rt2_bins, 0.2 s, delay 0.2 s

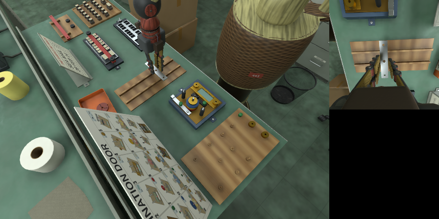R 309 -452 74, 0 -1 -100, 81 -59 0, 25. Base. Camera 784 -268 635, -44 -15 -88, -24 97 -4

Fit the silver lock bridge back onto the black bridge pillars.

0 147 156 141 128 128 127 254 128 128 128
